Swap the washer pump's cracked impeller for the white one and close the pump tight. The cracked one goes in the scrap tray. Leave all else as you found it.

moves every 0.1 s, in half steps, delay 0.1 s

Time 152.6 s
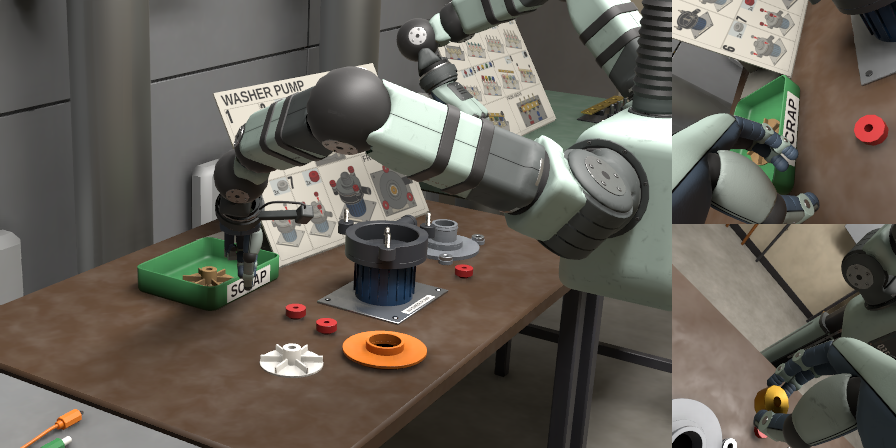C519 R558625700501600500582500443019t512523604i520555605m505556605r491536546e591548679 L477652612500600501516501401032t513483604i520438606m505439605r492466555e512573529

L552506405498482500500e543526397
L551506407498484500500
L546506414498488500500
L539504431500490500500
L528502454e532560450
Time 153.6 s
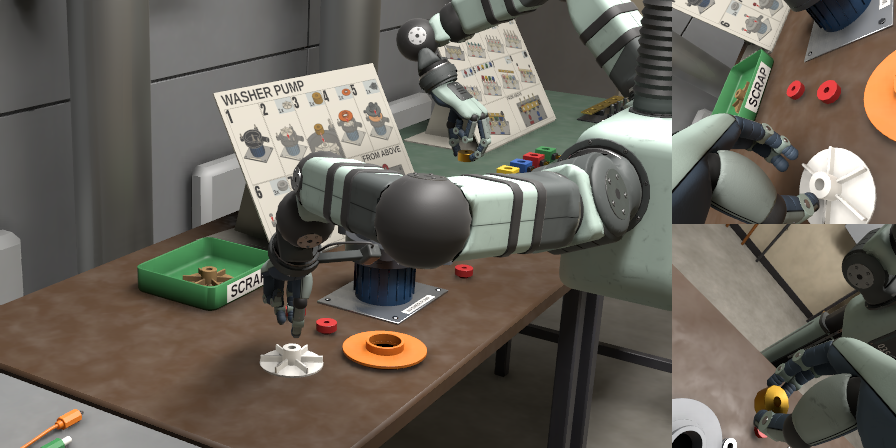C519 R557625700501600500582500443019t512523604i520555605m505556605r491536546e591548679 L492654585500600501532501405032t513483604i520438606m505439605r492466555e527591500

L504520499498498500500
L506538499t500498500i500504500m500502500
L504540499t500496500i500506500m500505500
L502530500t500496500i500506500
L502514500500498500500t500496500i500506500m500505500
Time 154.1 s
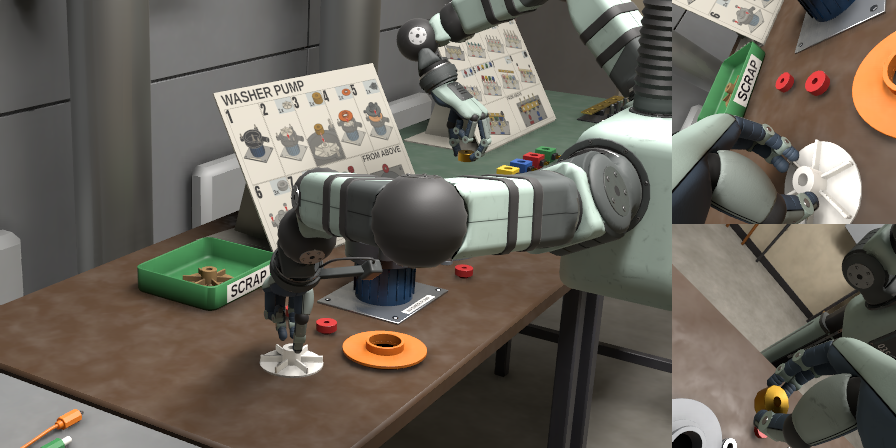C519 R557625700501600500582500443019t512523604i520555605m505556605r491536546e591548679 L493662584500600499533499405026t513481604i520443606m505442605r492466555e526591502

Lt500496500i500506500m500505500
L504498499500500500500i500507500m500505500
Lt500501500i500507499m500505500
Lt500496499i499503499m500501499
Lt501489497i499503498m500503498r500500498
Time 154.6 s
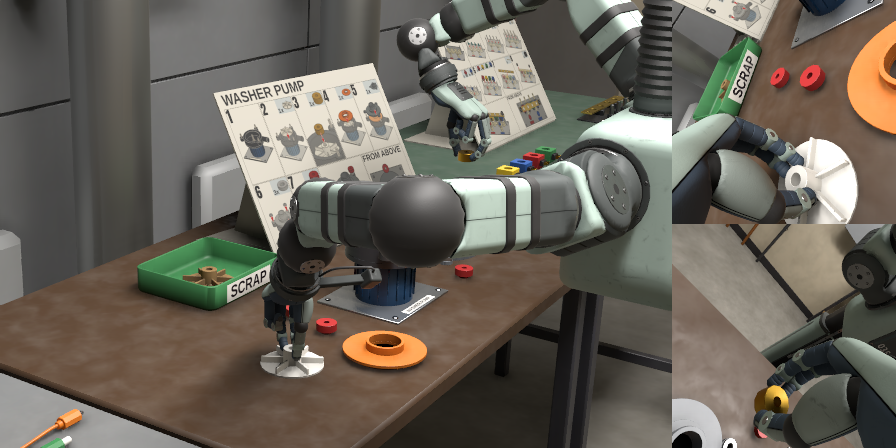C519 R557625700501600500582500443019t512523604i520555605m505556605r491536546e591548679 L493663584500600499533499406018t513480605i521450606m505448606r492466555e526591502

Lt501483496i498504498m500504498
L502498500i499506498m500505498r500500497
L504492501i499508497m500507497
L504474503r500500498
L508452511500502500500r500500498
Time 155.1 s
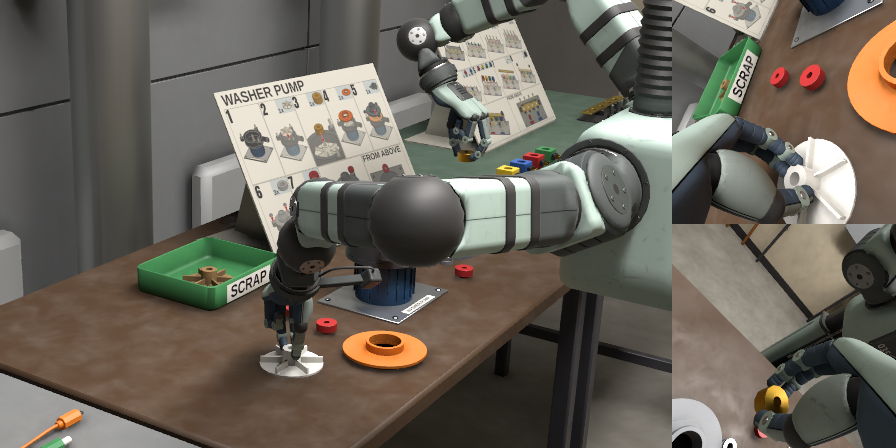C519 R557625700501600500582500443019t512523604i520555605m505556605r491536546e591548679 L493662584500600499533499406016t513476604i521449605m506447605r492466552e526591501

L519432533500504500500i498507498r500500498
L530424553500508500500
L536422567500510500500r500500498
L539422571500512500500
L539424571500516500500
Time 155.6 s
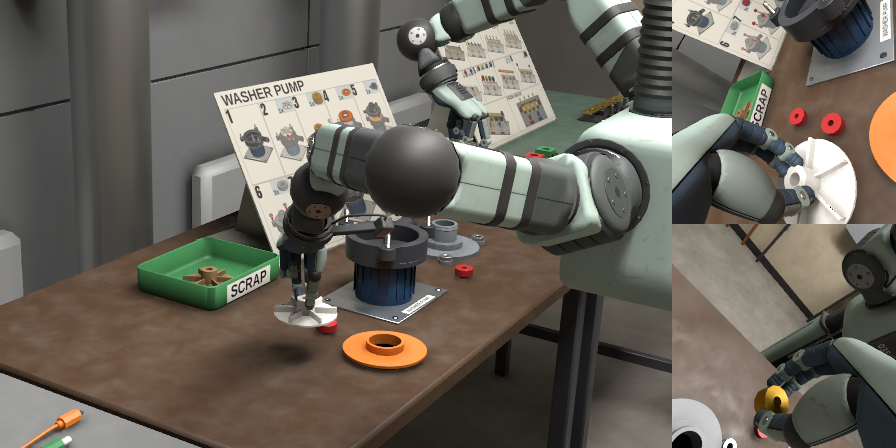C519 R557625700501600500582500443019t512523604i520555605m505556605r491536546e591548679 L498644596500600499527499404016t513477604i520449605m506447605r492466550e524574511

L539428571500518498500r500499498e493438558
L541432575500518498500e492444564
L544444580500518500500
L547460589502518500500
L550476593500518500500t502486496r500499499
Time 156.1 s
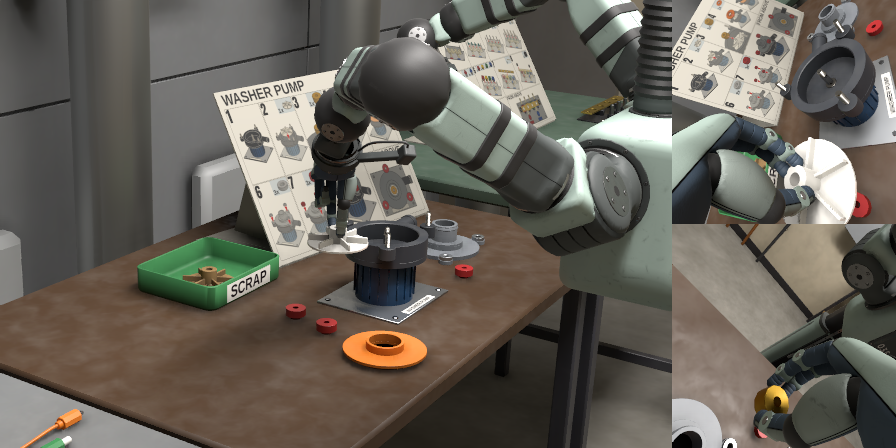C519 R557625700501600500582500443019t512523604i520555605m505556605r491536546e591548679 L509627616500600499512499401016t513477604i520449605m506447605r492465547e522558528

L552488593500516500500
L552498593502514500500
L550506591502514500500
L544514580502512500500
L530528551502508500500
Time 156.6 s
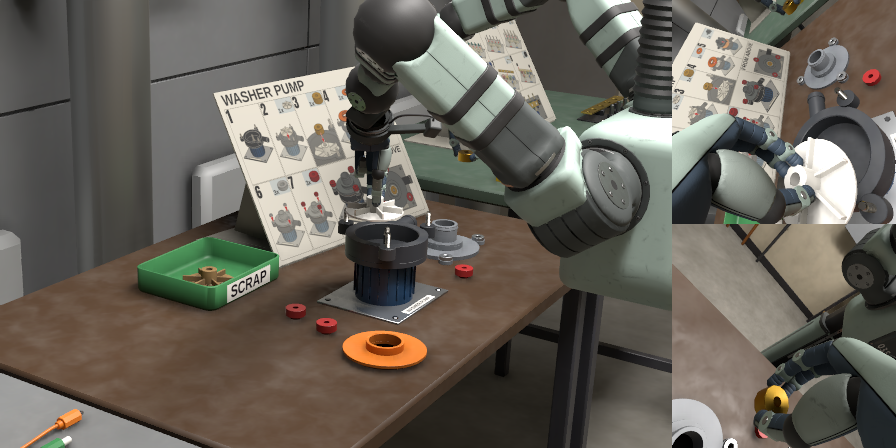C519 R558625700501600500582500443019t512523604i520555605m505556605r491536546e591548679 L522626641500600499498499400016t513477604i520449605m506447605r492464546e521552553

L513534520
L504522503
hold
hold
hold
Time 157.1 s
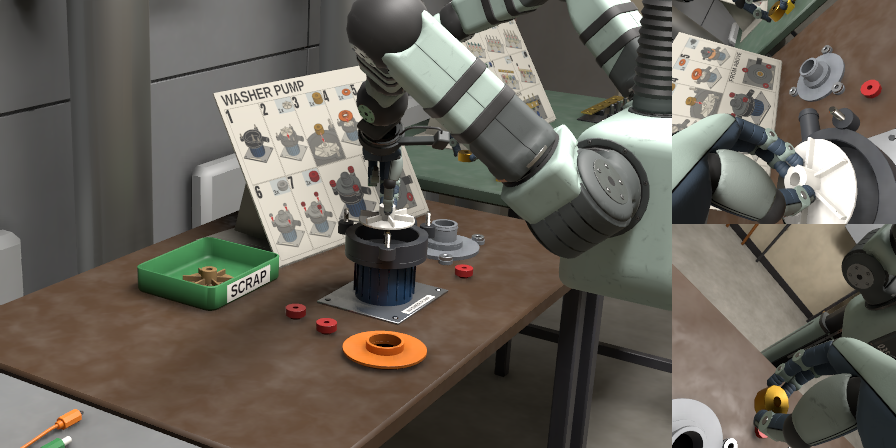C519 R557625700501600500582500443019t512523604i520555605m505556605r491536546e591548679 L524632646500600499496499400016t513477604i520449605m506447605r492464546e519554558

L502500498
L502504498
L503506496
L503508496e490514500
L502508498e490514500
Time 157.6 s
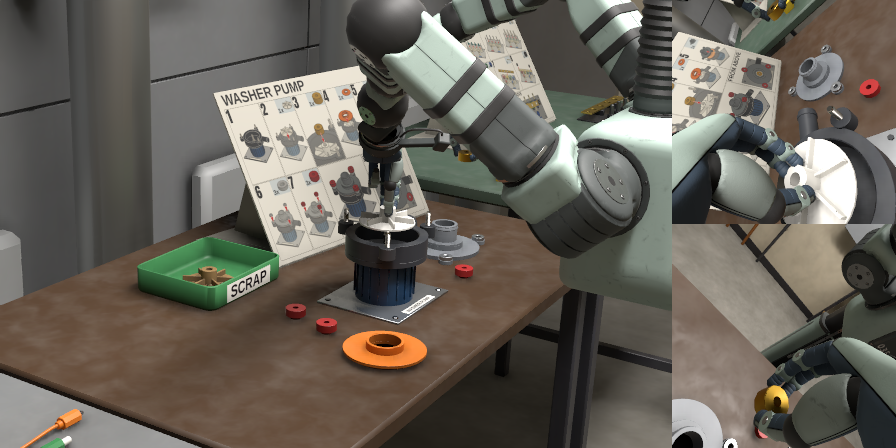C519 R558625700501600500582500443019t512523604i520555605m505556605r491536546e591548679 L524633646500600500496500400016t513477604i520449605m506447605r492464546e518555558

L502510498e491510503
L502510498e495504505
L502510498e495506505
L502508498e495506505
L500508498e495506503
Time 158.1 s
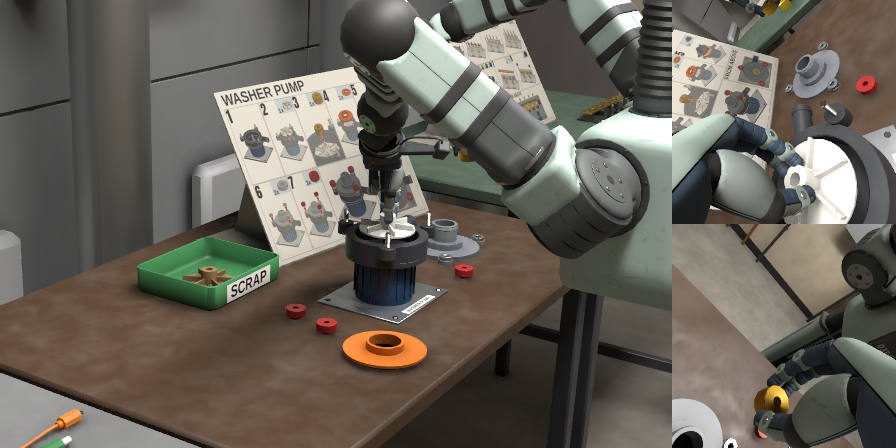C519 R558625700500600500582500443019t512523604i520555605m505556605r491536546e591548679 L524635646500600500496500400016t513477604i520449605m506447605r492464546e517556558

L500510498e495506505
L502510498e495506505
L502508498e495506505
L502508498e495506503
L502510498e495508505
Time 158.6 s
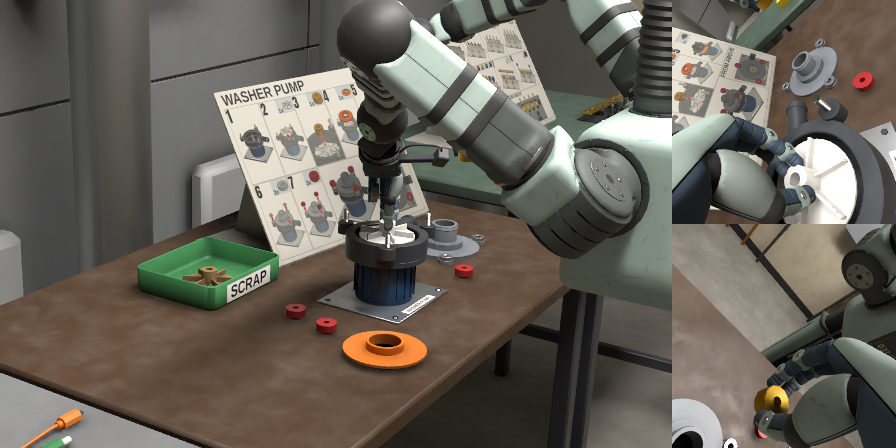C519 R558625700500600500582500443019t512523604i520555605m505556605r491536546e591548679 L524638646500600500496500400016t513477604i520449605m506447605r492464546e516558559

L502510498t500485496i499507498m499506498e495508505
L500510498e495506505
L500510498e495506505
L502508498e495506505
L502508498e495506505
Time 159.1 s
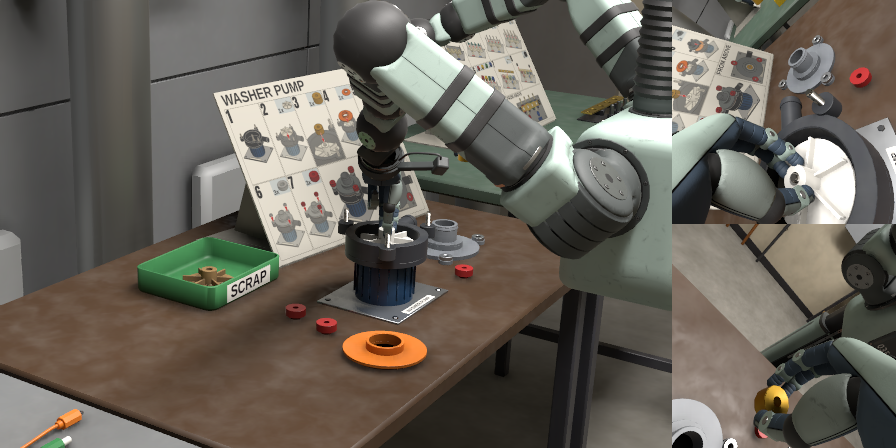C519 R558625700500600500582500443019t512523604i520555605m505556605r491536546e591548679 L524641646500600499495499400016t513476604i521449606m505447605r492464546e515559560

L502508498e495506505
L502510498e495508505
L502508498e495508503
L502498498e500502502
L500498498e500500502
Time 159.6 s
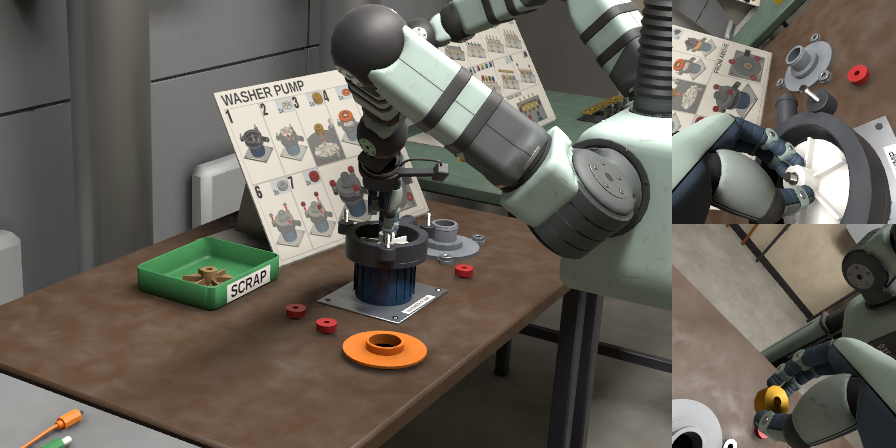C519 R558625700500600500582500443019t512523604i520555605m505556605r491536546e591548679 L524643646500600500495500400015t512476604i521449606m505447605r492464546e515560561

hold
hold
hold
hold
Lt502489497i499505498m500506498
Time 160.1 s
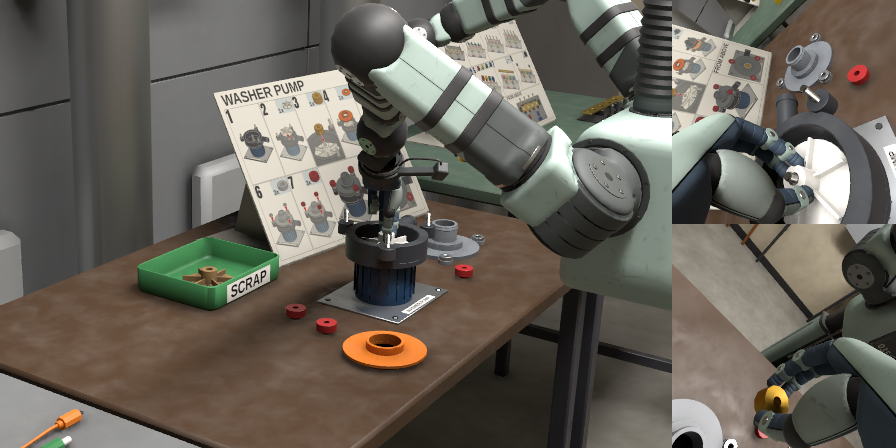C519 R558625700500600500582500443019t512523604i520555605m505556605r491536546e591548679 L524643646500600500496500400016t512476604i521449606m505447605r492464546e515560561

Lt501496499i500502499m500502499
Lt500501500i500499500m500499500
hold
Li500499500m500499500
Rt499512496m500492496 Lt500501500m500499500
Lt500503500i500497500m500497500
